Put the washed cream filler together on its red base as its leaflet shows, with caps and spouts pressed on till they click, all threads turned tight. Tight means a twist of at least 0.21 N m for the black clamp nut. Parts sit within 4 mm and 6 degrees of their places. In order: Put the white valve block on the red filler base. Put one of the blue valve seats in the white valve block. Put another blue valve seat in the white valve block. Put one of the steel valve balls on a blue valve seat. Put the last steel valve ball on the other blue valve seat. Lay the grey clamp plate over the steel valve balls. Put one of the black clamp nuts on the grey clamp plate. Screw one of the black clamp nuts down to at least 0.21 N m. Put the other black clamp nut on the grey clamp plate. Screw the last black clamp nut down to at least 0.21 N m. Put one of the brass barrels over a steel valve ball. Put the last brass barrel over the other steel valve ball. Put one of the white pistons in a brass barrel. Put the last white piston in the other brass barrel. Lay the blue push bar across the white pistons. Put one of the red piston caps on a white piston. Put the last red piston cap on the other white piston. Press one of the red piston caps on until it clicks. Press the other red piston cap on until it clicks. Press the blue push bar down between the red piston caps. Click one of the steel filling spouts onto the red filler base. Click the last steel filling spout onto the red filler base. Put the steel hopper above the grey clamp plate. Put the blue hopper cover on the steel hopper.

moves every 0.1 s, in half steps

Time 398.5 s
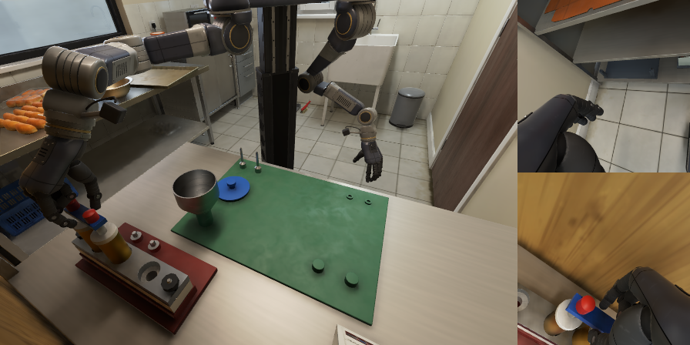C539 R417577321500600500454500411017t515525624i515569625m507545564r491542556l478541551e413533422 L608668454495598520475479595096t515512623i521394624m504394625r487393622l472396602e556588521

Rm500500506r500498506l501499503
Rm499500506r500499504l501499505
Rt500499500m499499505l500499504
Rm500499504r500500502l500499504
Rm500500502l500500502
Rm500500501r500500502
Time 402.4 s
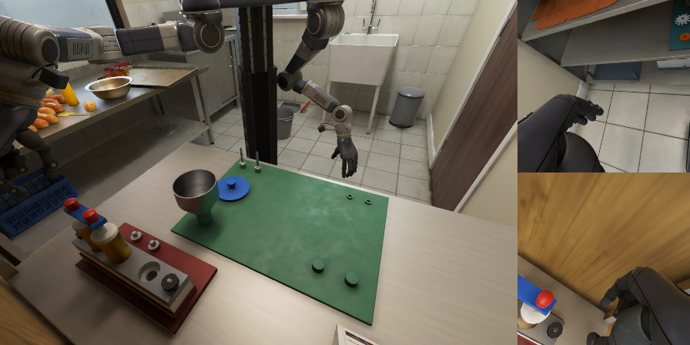C539 R394566333500600500454500411021t515522624i515572625m506543574r490540566l478539560e390527433 L585668463495598520476479595096t515512623i521394624m504394625r487393622l472396602e534588531

R544496533501482498500t500504500i500495500
R567506549501472498500t500503500i500497500
R580514559499464497500i500496499e482520547
R583516561499462497500i500499500e485516540
R587520563502462496500t500503499i500496499e488522539
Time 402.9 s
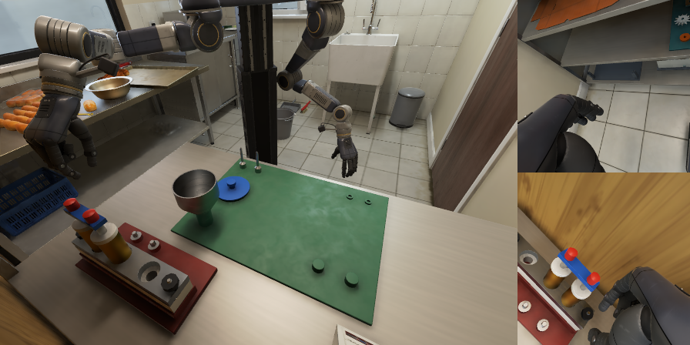C539 R408568344501600500475500403013t515526624i516566625m506543574r490540566l478539560e386531443 L585668463495598520476479595096t515512623i521394624m504394625r487393622l472396602e534588531

R587520563502462496500t501508498i501492498m500500497r500500498l501500498e492524532
R588518561502462496500t500501500i500499500m500501500r501500500l501500500e494524528
R587522563502462496500t500504499i500497499m500500499r500500499l501500499e498526521
R587518563502462496500t499496501i499505501m500500502r500500501l500500501e497518519
R587520563502462496500i499504501
